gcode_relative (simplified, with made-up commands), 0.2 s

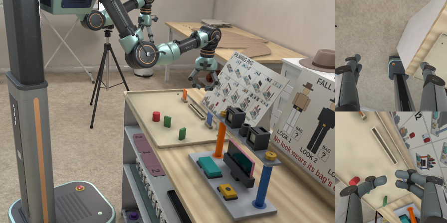R 504 -367 141, 0 0 -100, 67 -74 0, 15, tips 0 -17 130, 12 16 131, -12 16 131. L 567 183 218, 0 0 -100, 0 -100 0, 126, tips 0 75 145, 12 -74 147, -12 -74 147. Base. Camera -475 -1344 643, 58 71 -41, 79 -60 8

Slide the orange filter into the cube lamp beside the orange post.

T1 G91 G1 X18.0 Y50.5 Z-14.6 A0.1 B0.1 C8.1 S15.9
T2 G91 G1 X0.0 Y0.3 Z0.0
